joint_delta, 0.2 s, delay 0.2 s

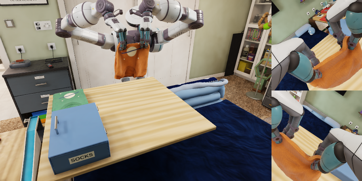R joints -3 117 69 109 100 -70 36, 705 -278 1180, 4 9 -99, 98 20 6, 3, tips 23 40 155, 31 63 155, 7 64 156. L joints 154 20 -82 100 82 -84 72, 698 -144 1177, 3 -9 -100, -98 21 -5, 2, tips 21 -43 154, 31 -66 155, 6 -65 156. Torso joints 267. Base. Camera 1694 -496 1407, -85 25 -46, 30 95 -2

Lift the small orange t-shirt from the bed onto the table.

R500497500499501500495497t502537486i498480491m500489494 L500496499497500499500498t504467487i498520491m501512494 B500493502
